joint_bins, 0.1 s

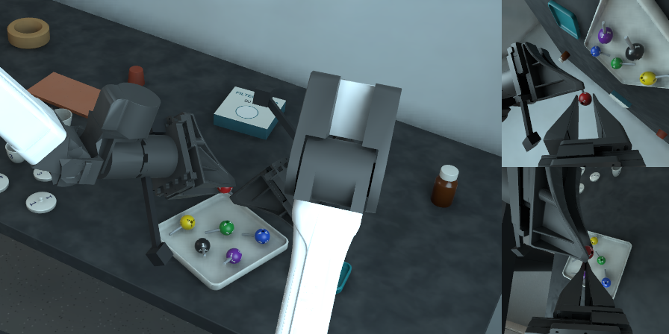R joints 6 42 79 66 51 109, 471 -115 102, -16 61 -77, 94 -15 -31, 3. L joints 42 30 114 -33 98 54, 472 -89 110, 78 -52 -36, 12 68 -72, 26. Camera -386 -380 852, 76 22 -61, 34 -94 8

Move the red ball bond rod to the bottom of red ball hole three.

128 128 127 128 127 128 0 128 124 133 128 127 128 129
